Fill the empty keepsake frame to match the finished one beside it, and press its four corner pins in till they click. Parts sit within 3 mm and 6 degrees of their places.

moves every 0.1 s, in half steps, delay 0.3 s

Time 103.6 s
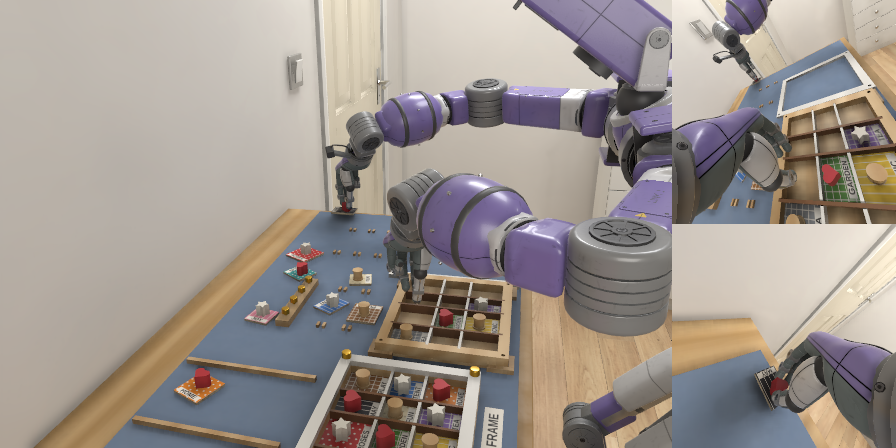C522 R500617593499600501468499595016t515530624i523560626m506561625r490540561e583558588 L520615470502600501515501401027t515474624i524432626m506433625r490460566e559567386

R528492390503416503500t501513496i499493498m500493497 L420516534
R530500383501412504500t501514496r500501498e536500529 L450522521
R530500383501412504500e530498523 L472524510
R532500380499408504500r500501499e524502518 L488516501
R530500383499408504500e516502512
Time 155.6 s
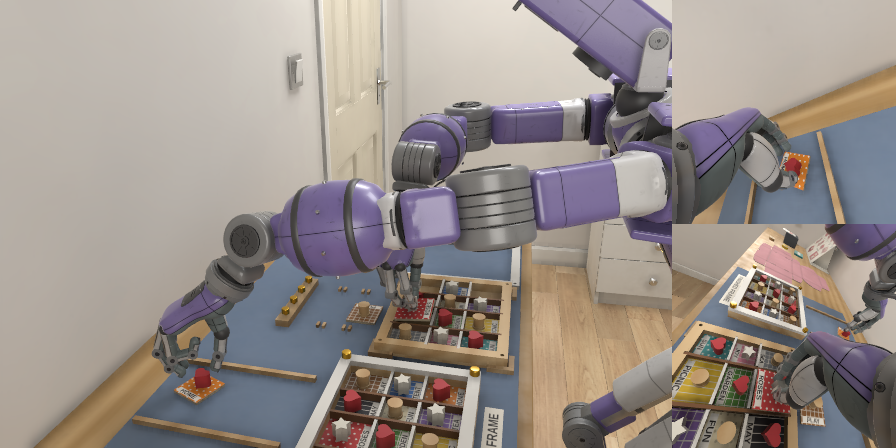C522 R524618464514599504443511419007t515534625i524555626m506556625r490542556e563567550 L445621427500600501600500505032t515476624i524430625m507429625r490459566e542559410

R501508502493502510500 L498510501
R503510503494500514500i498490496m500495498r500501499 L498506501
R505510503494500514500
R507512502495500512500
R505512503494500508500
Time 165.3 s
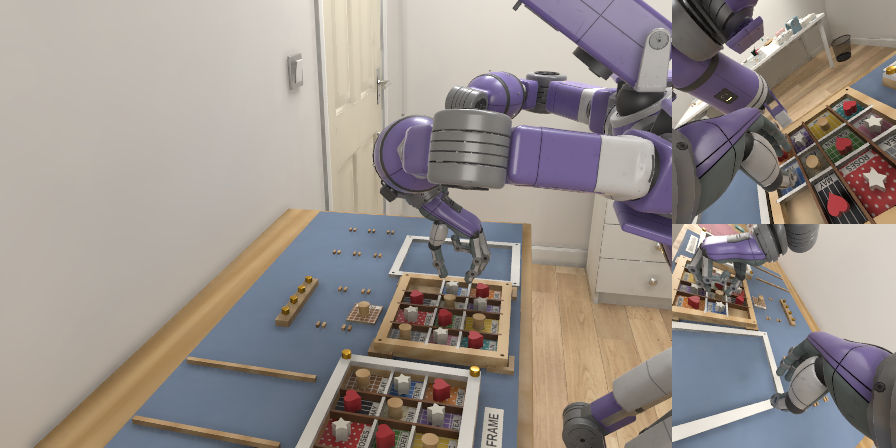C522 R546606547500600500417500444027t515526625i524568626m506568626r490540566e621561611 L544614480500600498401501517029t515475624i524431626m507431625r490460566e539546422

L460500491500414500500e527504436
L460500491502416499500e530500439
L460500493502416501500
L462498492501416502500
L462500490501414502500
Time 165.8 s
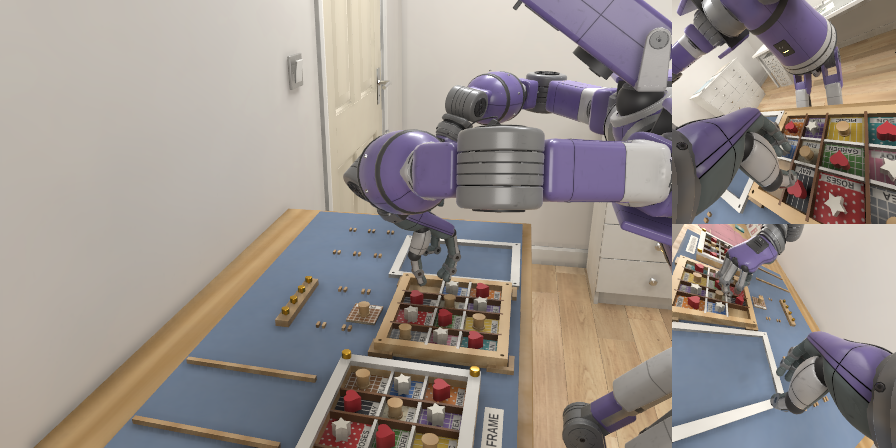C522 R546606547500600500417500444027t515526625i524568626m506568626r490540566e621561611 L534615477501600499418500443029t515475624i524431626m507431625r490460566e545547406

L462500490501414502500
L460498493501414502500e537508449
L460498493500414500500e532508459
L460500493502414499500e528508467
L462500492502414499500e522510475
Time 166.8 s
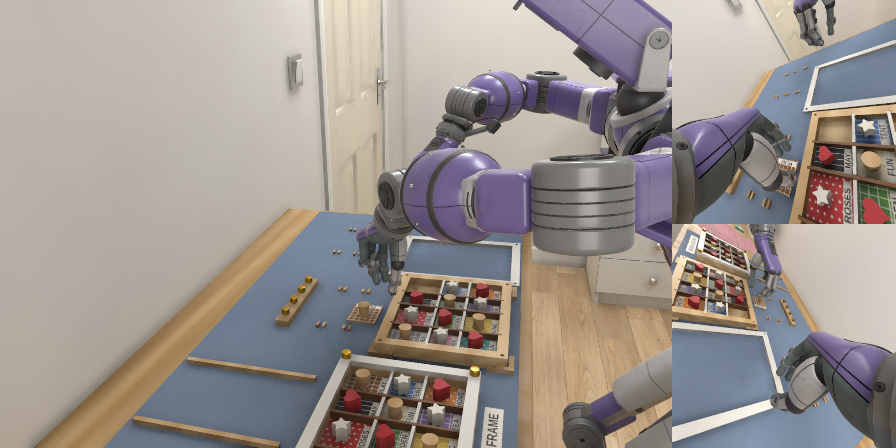C522 R546606547500600500417500444027t515526625i524568626m506568626r490540566e621561611 L514614473500600500552500415029t515475624i523431626m507431625r490460566e558550387

L472514496498440501500
L482520497501462502500
L491522498501480502500
L498516499
hold
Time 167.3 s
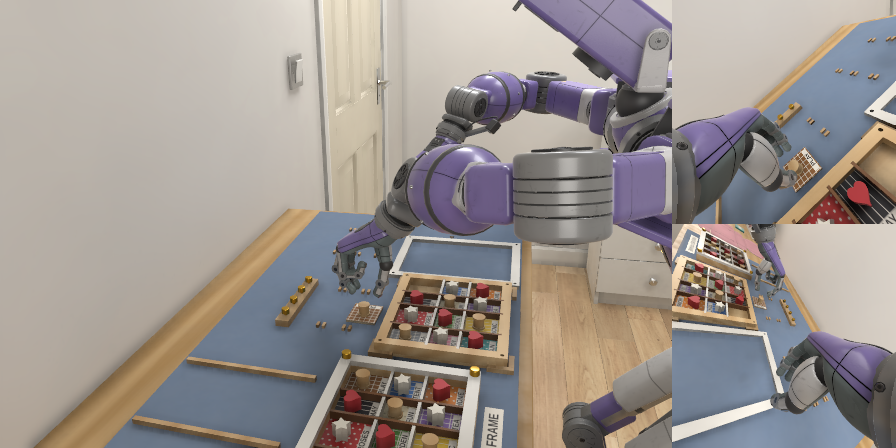C522 R546606547500600500417500444027t515526625i524568626m506568626r490540566e621561611 L506617472500600500590500457029t515475624i523431626m507431625r490460566e554550392

hold
hold
L500502500499500498500
L500506500e497494505
L501508502499500498500
L501510502
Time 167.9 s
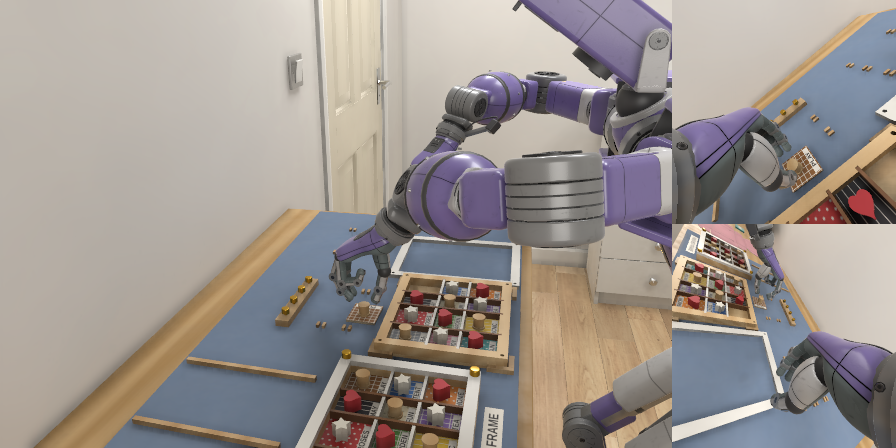C522 R546606547500600500417500444027t515526625i524568626m506568626r490540566e621561611 L506619472499600500592501460029t515475624i524431626m507431625r490460566e553551393

L500510500
L500510500
L500510500
L500510500
L500508500
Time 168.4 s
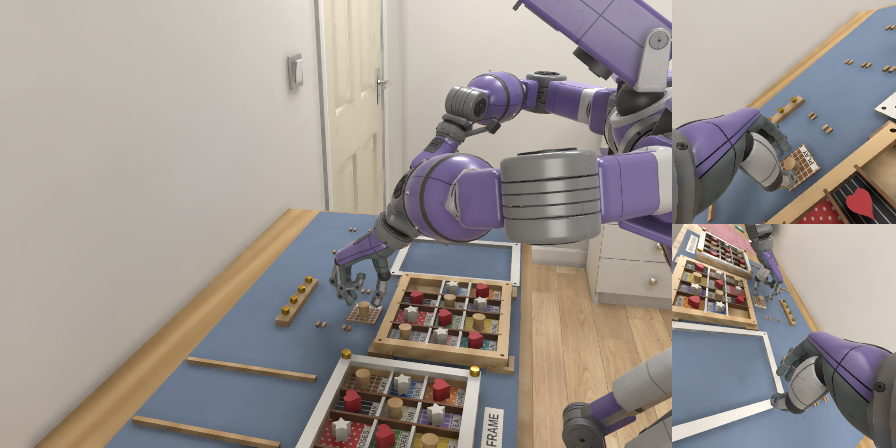C522 R546606547500600500417500444027t515526625i524568626m506568626r490540566e621561611 L506621472500600500592500460029t515475624i524431626m507431625r490460566e552551394

hold
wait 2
Rt500499500i500502500m500499499
Rt500491502i499511502m499491494
Rt499478501i496525501m499481478
Rt500468499i494531498m500477460
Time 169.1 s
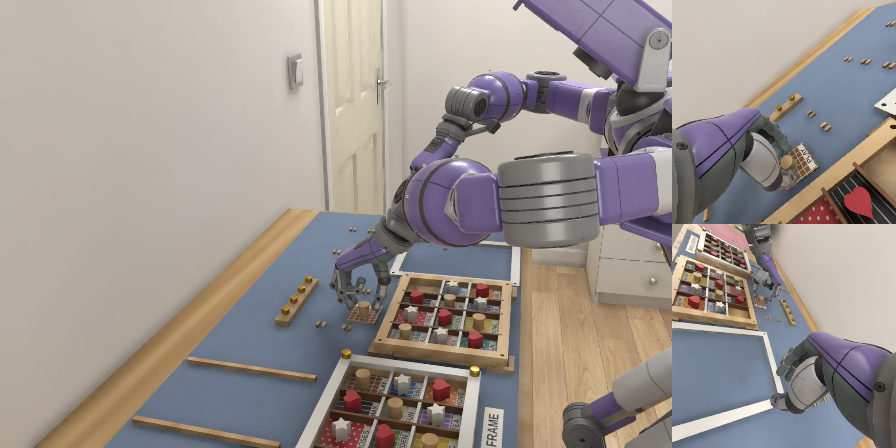C522 R546606547500600500417500444027t515526625i524568626m506568625r490540566e621561611 L506623472500600500592500460029t515475624i524431626m507431625r490460566e552551394

Rt500471497i494525496m499487460
Rm501496474
Ri497505498
Rm501500496
hold
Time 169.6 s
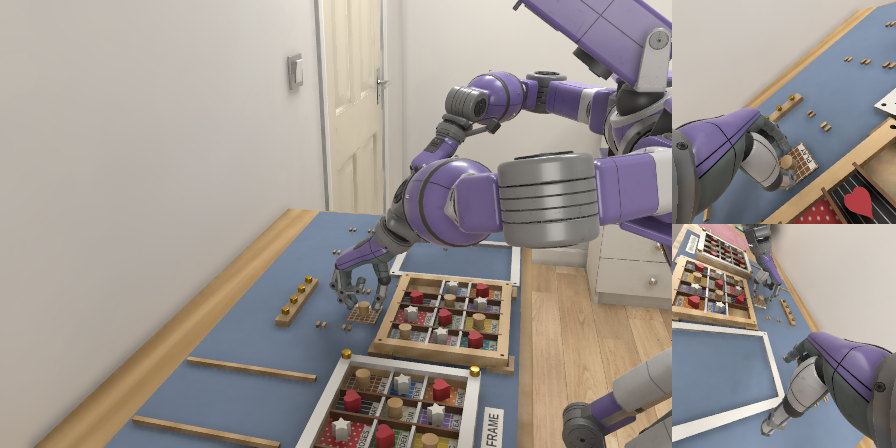C522 R546606547500600500417500444069t515490624i517604624m505544578r490540566e621561611 L506623472500600500592500460029t515475624i524431626m507431625r490460566e552551394

hold
R498502499500492500500t500510501i500488502 Lt500495500i500506500m499505500
R495504497500482500500t500515502i500483499
R490508495500464500500t500514499i500483494 Li500506500m500505500
R487512491500446500500t500511493i500487486 Lt500496500i500506500m500505500
R483514490500432500500t500511485i501489485 Lt500496500i500506500m500504500
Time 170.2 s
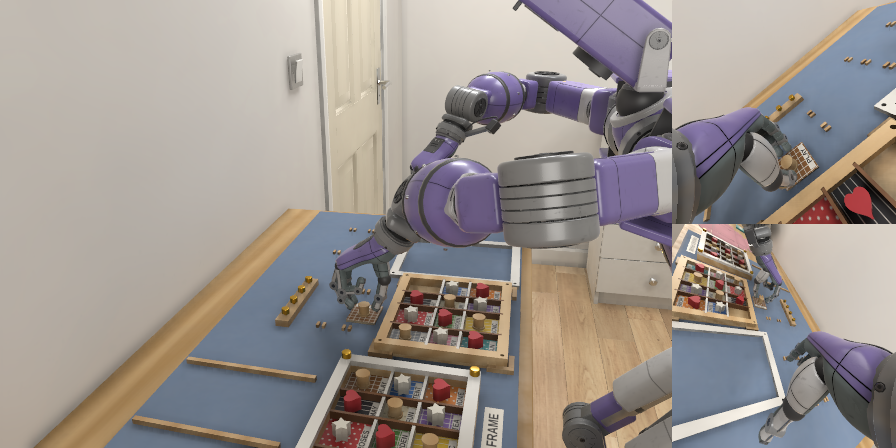C522 R545606547500600500419500441063t515494624i515598625m506544574r490540566e620561610 L506623472500600500592500460024t515473624i524434626m506434625r490460566e552551394

R480516489500422500500t501511484i501490490e439512478 Lt500496500i500506499m500505500
R478518488500416500500t501510489i501490496e429514471 Lt500499500i500503499m500501500
R477518486500416500500t501512495i500494499e420514463 Lt501494498i499504498m500502499
R479518485500416500500t501510499i501495500e421516457 Lt501488496i499506498m500504498r500500497
R480516487501416502500t500503499i500496500e418514449 L499498498t502484495i498507498m500506497
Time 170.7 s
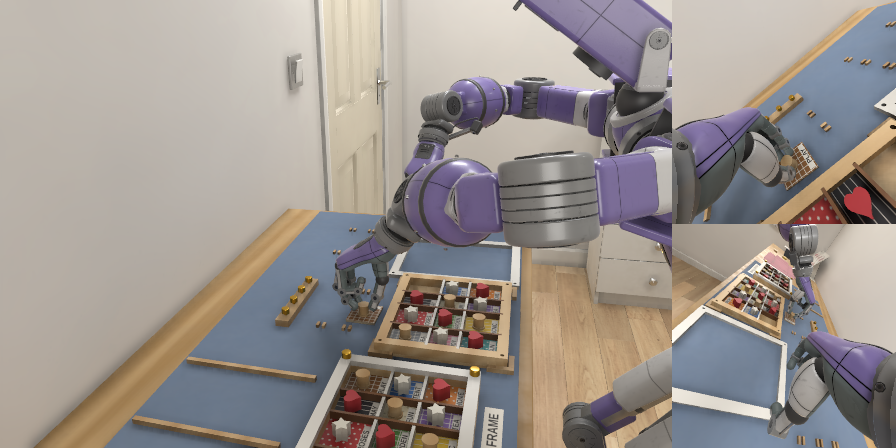C522 R542610545500600500461500408030t516514609i516575608m506544574r490540566e608565606 L506623472500600500592500460014t515469625i524441626m506440626r490460566e552551394

R478516488501416502500e418512441 L499488498r500500497
R478518488500418500500t500499500i500498500e420508434 L500478500501502498500i498509497r500500497
R480518487500416500500t500503500e420502427 L506456505501510498500t501491498i499507498m500504499
R480516487501418502500 L511442509501520498500r500500497
R480518487502418501500t500501500i500498500 L523448516501540498500i499506498r500499497
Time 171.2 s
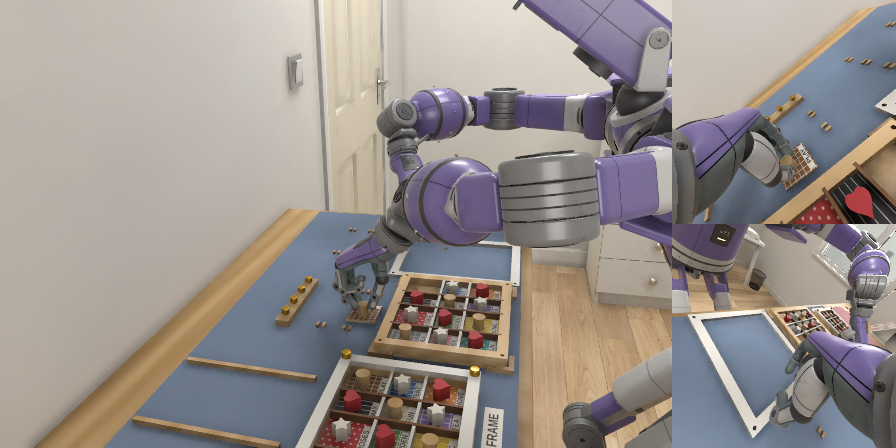C522 R536614541500600499534499406018t517523606i517567608m506544574r490540566e587568592 L506621472500600500592500460012t515467624i524440626m506440625r490460562e553550393

R480522487502420501500t501503499i501496498m500500498r500500498e443494421 L534460523501560496500t501490497
R482538489502432499500t501500500i500499500m500499500r500501500e456492429 L544480531500576492500
R485548492500446500500t501501500i500502500m500500501r500500501e466494441 L551492537501586489500t502487496i499507498m499505497r500499498
R491548496501464502500t500500501r500500501e481498464 L554500541499592490500t502486496m499506497
R496536499501480502500e490502480 L554500541498596492500i498508497
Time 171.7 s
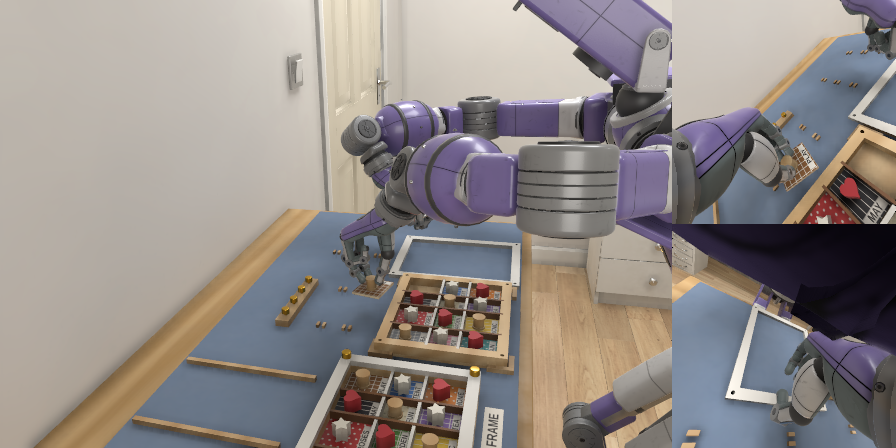C522 R531619538501600499587499451013t517527606i518564607m506544573r490540565e572568573 L511610476504600500573497432013t515468624i524441626m507440625r490459558e556547391

R498520501 L554500541498594492500r500499499
L553502539496590493500
L547514534496578493500
L539522526496562495500e468510553
L525528516497540497500e478510538
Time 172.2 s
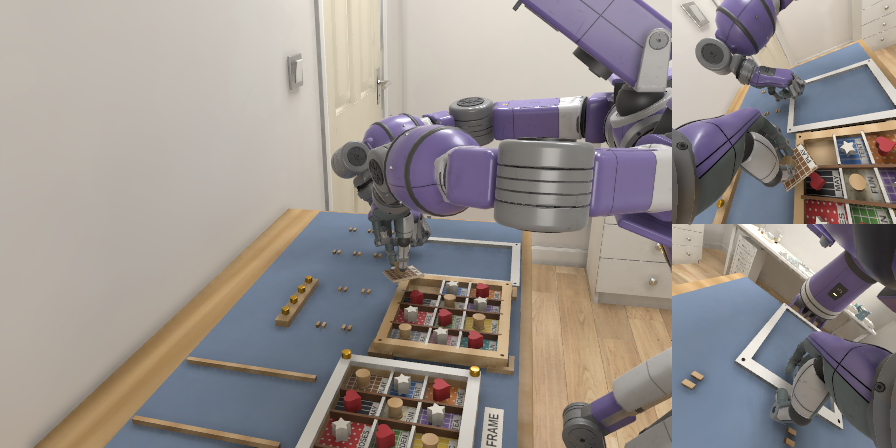C522 R529628537501600500596499472014t518527607i518567607m506544575r490540566e569568568 L525609485508599492502492400012t515468624i524441626m506440625r490457556e548549400

L513526509498520499500e487512520
L505518503498508501500e493508512
hold
L500500500
hold
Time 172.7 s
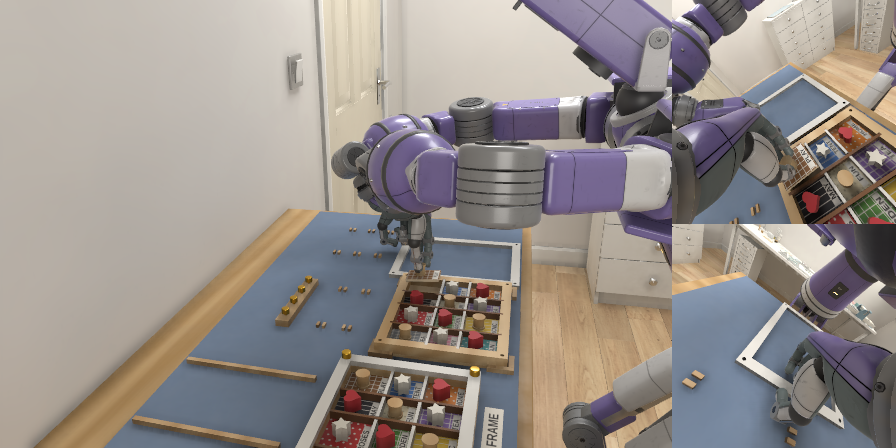C522 R529628537500600500596500472014t518527607i518567607m506544575r490540566e569568568 L532615490507599486462490408012t515468624i524441626m506440625r490457556e543552409

hold
R500504500 L499504498501502496500
R502506501 L499506498500504492500
R502508501 L500508500
R500508500 L499508502
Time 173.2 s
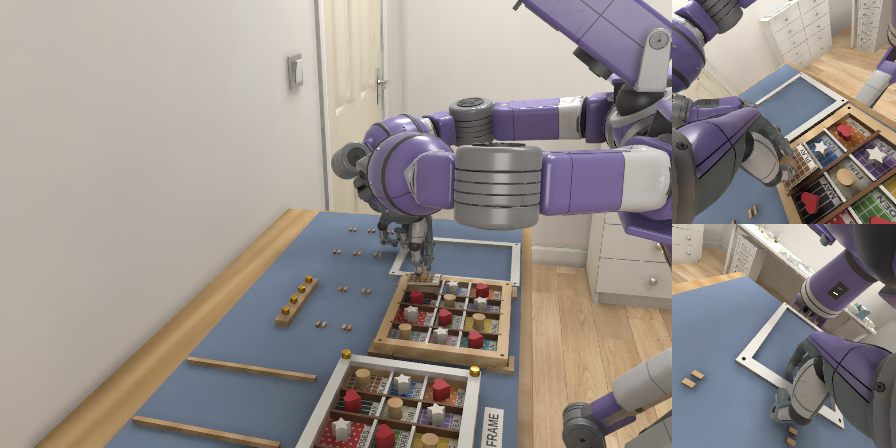C522 R529628537500600500596500472014t518527607i518567607m506544575r490540566e569568568 L532615490508599486461490408012t515468624i524441626m506440625r490457556e543552409

R500508500 L497508503
R500506500 L495506506
R500506500 L499506502507500502500t501486496
R500506500 L501508498512500507500
L502510493515500508500
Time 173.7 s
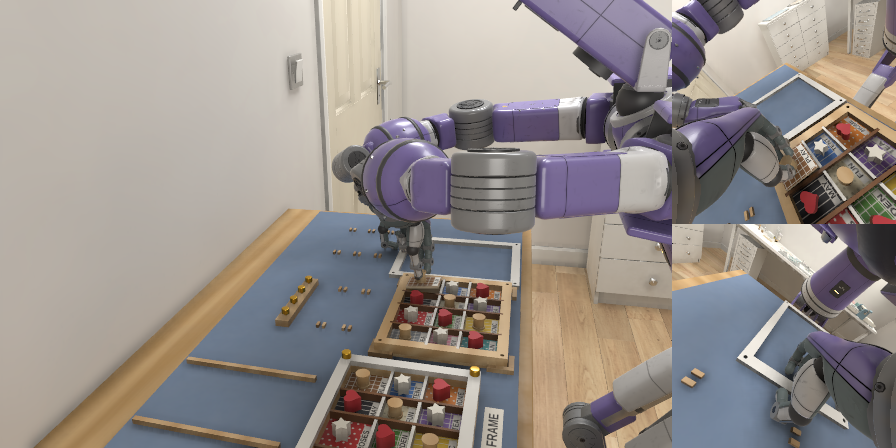C522 R529630537500600500596500472014t518527607i518567607m506544575r490540566e569569568 L532617490510598486460491409012t515468624i524441626m506440625r490457556e542554410

R500502500 L502510493514500506500
L503510495514500504500
L503510495512500505500
L503512495
L501510496
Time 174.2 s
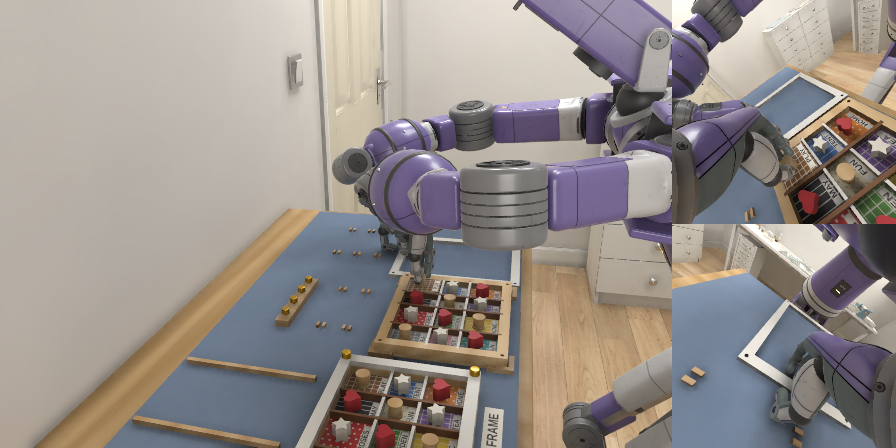C522 R529631537500600500596500472014t518527607i518567607m506544575r490540566e569570568 L532620490505600497460499408012t515468624i524441626m506440625r490457556e545557404

hold
L500502500t500490497i499506498m500503499
hold
hold
R500500500501498502500t500505500i500496501 Lt501490497
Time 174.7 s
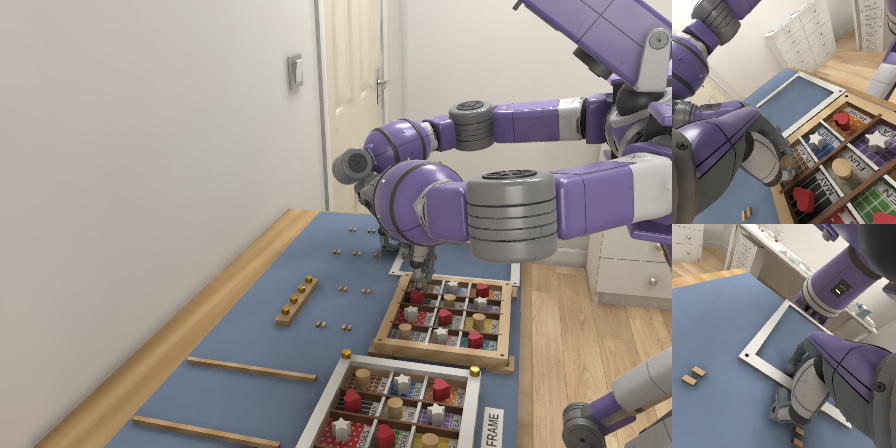C522 R529631537500600500596500472014t518527607i518567607m506544575r490540566e569570568 L532622489504600500460501408012t515468624i524441626m506440625r490457556e546559402

hold
Ri500495500
Rt500502500i501495500
Ri501495500
Rt500502500i501495500
Rt500500499i500497499
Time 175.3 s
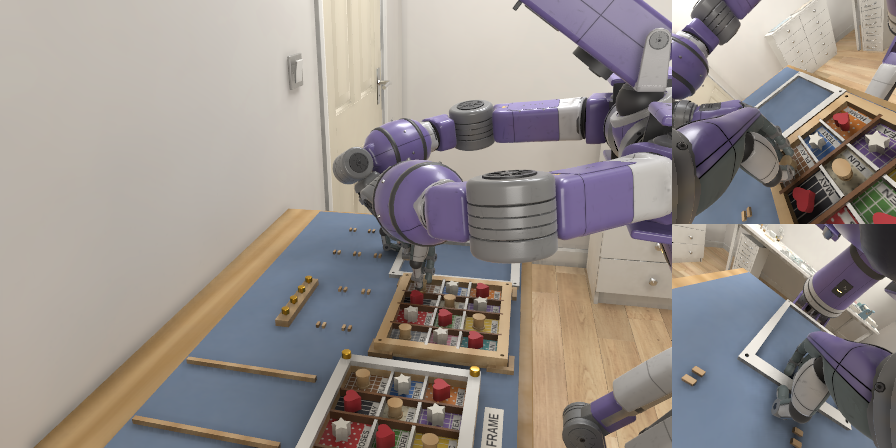C522 R529631537500600500596500473007t518531607i518563608m506544575r490540566e569570568 L532622489504600500460501408012t514468624i524441626m506440625r490457556e546559402

Rt501506496i501493495m500500497r500500498
Rt501512493i502488492r500500497
Rt502514492i503487492m500500497r500500497
Rt501515493i503485492m500500497r500500497
Rt501515492m500500497r500500497
Rm500500497r500500497 Lt501493498i499504499
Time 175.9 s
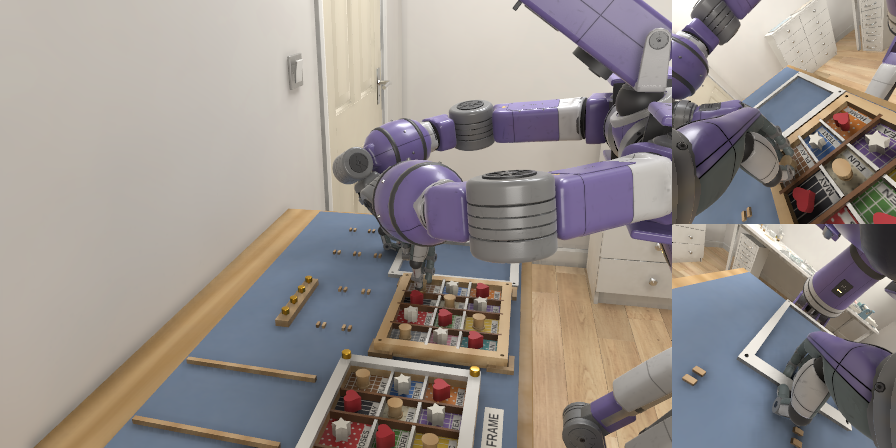C522 R529631537500600500596500473004t518532606i518559608m507544572r490540564e569570568 L532622489504600500460501408012t514468624i524441626m506440625r490457556e546559402

R499496498i502485491m500500497r500500497 Lt500497500i500501500m500501500
R499494498500502500500 Lt500501500i500499500m500499500
Rt503515492m500500497r500501497 Lt500501500i500499500m500498500
L500500500t500502500i500498500m500498500
Rm500500497 Lt500502500i500498500m500498500
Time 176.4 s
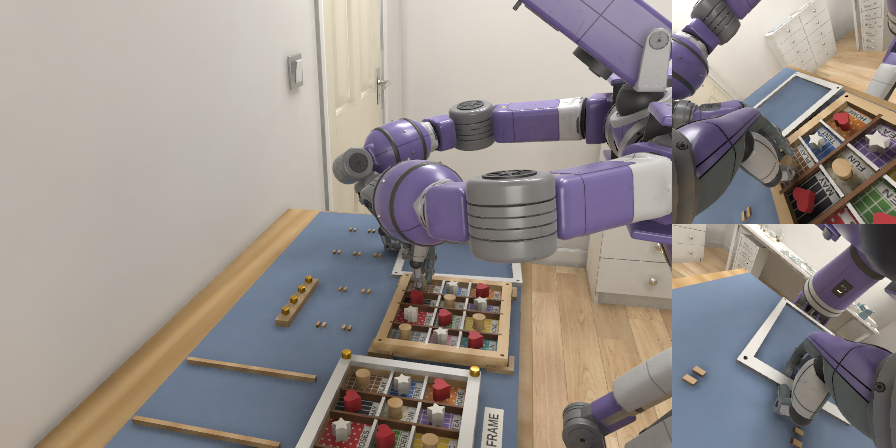C522 R529631537500600500596500473004t516533606i518559608m507544567r490540559e569570568 L532622489504600500460501408014t514469625i524440626m506439625r490457556e546559402

R500498500m500501498r500501499 L500498500t500505500i500493500m500495500r500501502
R500492500 L500488500m500495500r500501505
R500486500 L500476500t501503500r500501505
R500478500 L491468496500492500500r500501506e505480494
R500472500 L477468494500482500500r500501505
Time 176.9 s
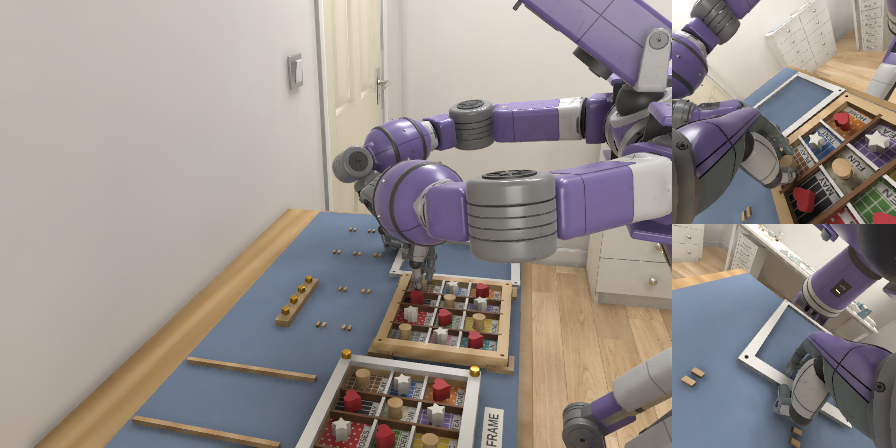C522 R529630537500600500596500472004t517533606i518559609m507545563r490542556e569569568 L532621489504600500460501408023t514473625i524435626m506435625r490458557e546558402

R501456498499502498500 L454478486501462502500r500501504
R504442493499506498500e505468509 L434492480501446502500i499500499
R511438480499520498500 L414498471499430502500
R521446465499536498500 L403500468499420502500r500500501e514482485
R532468445497556497500 L397500470499416502500e508476493
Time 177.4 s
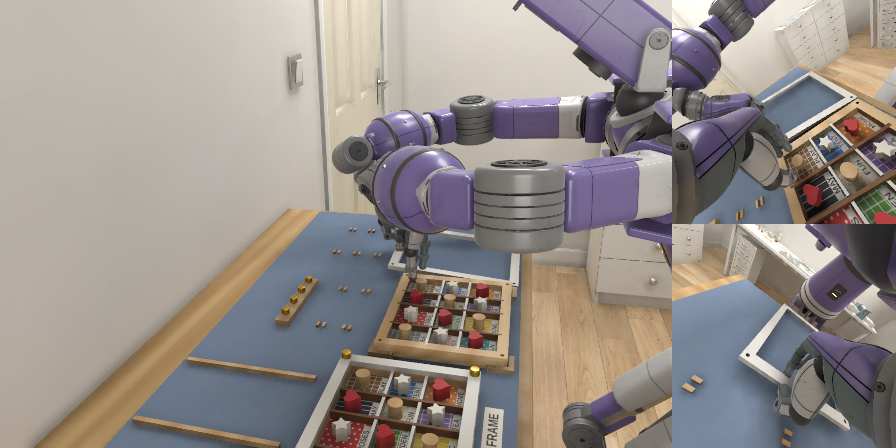C522 R530622537500600500596500471004t517533606i518560609m507545563r490542556e570565569 L526615487503600500478501403027t515475624i524432626m506432625r490459565e548555398

R540486430494570495500 L397500470499416502500e503470503
R545498420493582496500i504484489m500500499r500501500 L397500470499416502500
R547500418493584496500e542504559 L397500470499416502500
R547498418493586498500e545494555 L400498471499418502500
R548502415493588498500e544488550 L399500469497418503500
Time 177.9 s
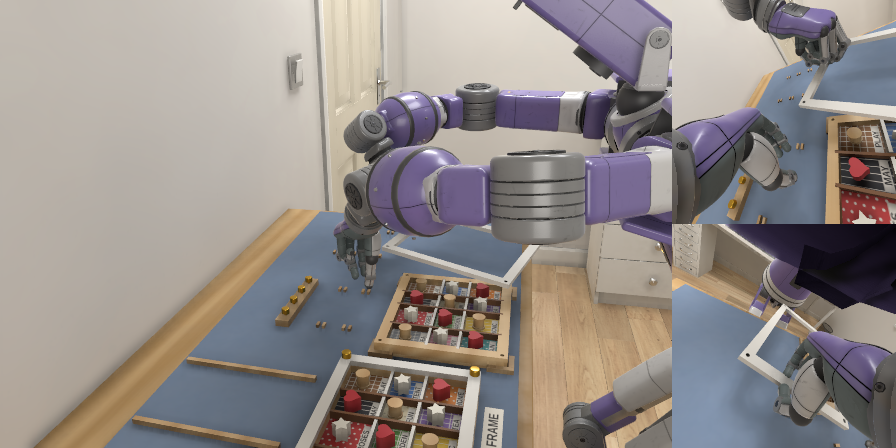C522 R537613524501600498575498433004t517533606i518560609m507545563r490542556e576563580 L501615480502600501546500411027t515475625i523432625m506432625r490460566e550549398

R548504415492588500500e536476537 L413504473497428503500
R545508418492582502500e523450520 L432510480499444502500
R539520428490570503500e506438500 L455516488498464501500
R531534443492554502500e492446481 L477520492498480501500e486520517
R522536462494536502500e485472477 L491514496
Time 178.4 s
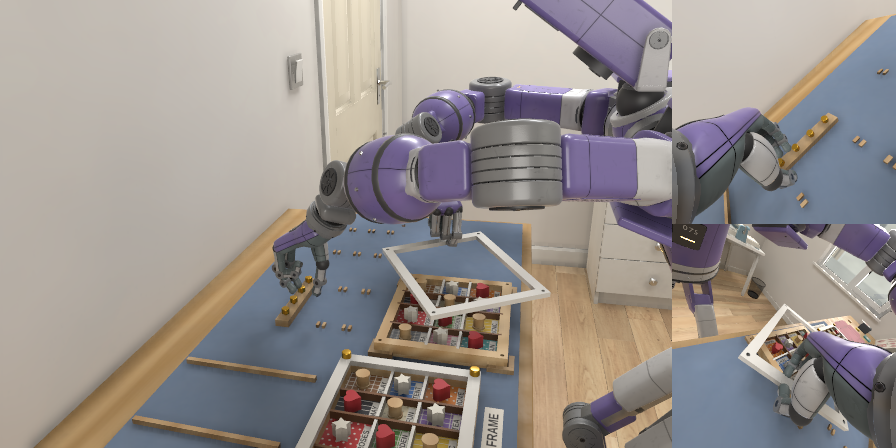C522 R548614503499600494509494401004t517533606i518560609m507545562r490543556e585556590 L477615472501600500591500459027t515475625i523432625m506432625r490460566e545545407

R516532477494520502500e487494483
R507522490496510501500
R503510497
hold
hold
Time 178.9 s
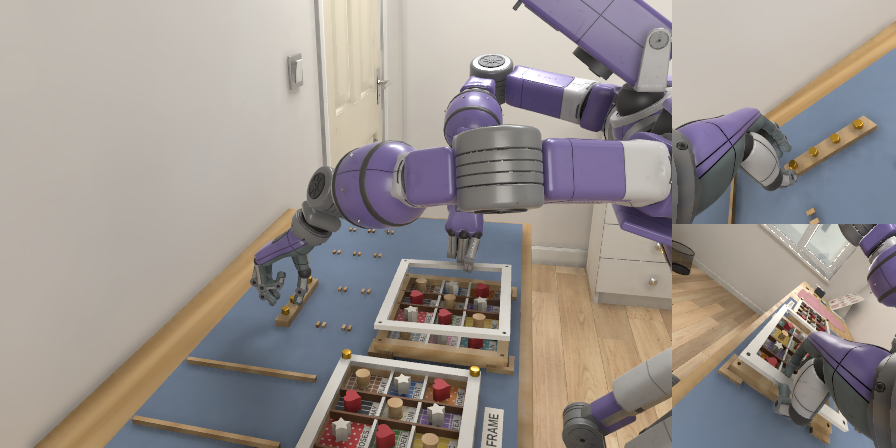C522 R554621492495599491473490404004t517533606i518560609m507545562r490543556e582549586 L473618471500600500596500472027t515475625i523432625m506432625r490460566e543547409

Lt500498500m501501500
R498502501501500502500 L498502501i500499501
R498508501503498503500t503514493 L498504501500498500500t501491498i500503500m500504499r500500499
R498512501506498505500 L498508501t500497500m500503500r500501500
R498510501 L498508501t500494499i500504499m500503499r500500499
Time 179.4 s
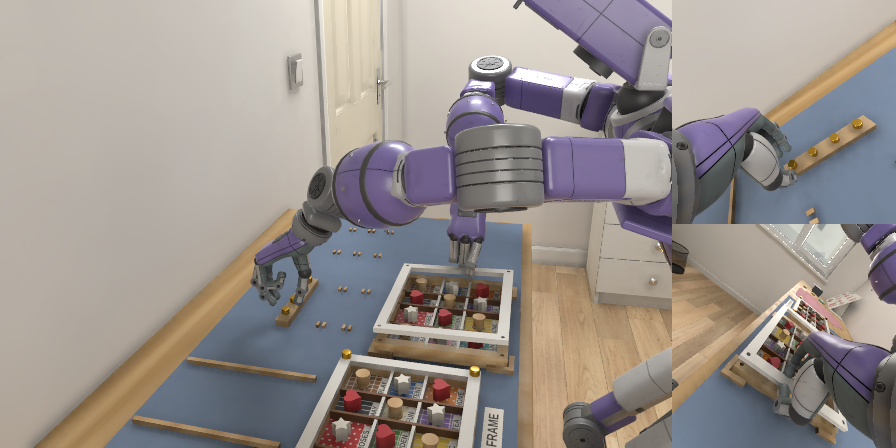C522 R555622492494599491472490404004t517533606i518560609m507545562r490543556e582550586 L473618471500600500596500471026t515474624i523432625m506433625r490460566e543548409

R500508500 L500510500t499503501i500501500m500500501r500500501
R500508500 L500510500t500502500i500501500
R500506500 L500512500
R499506498 L500510500t500501500
R500504500 L500510500m500500499
